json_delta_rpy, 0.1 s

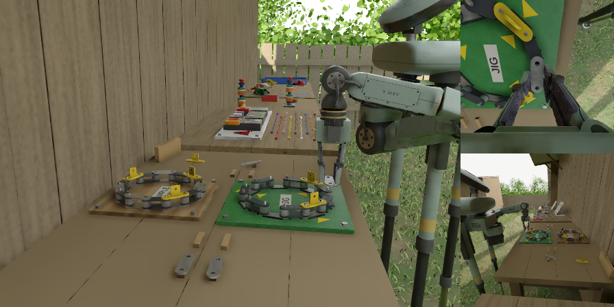R 449 281 91, 0 0 -100, -99 14 0, 23. Base. Camera 705 1310 412, 0 -97 -25, -100 0 0

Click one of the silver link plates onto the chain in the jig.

{"arm": {"position": {"x": 0.0, "y": 0.4, "z": -3.6}, "grip": 0.13}}
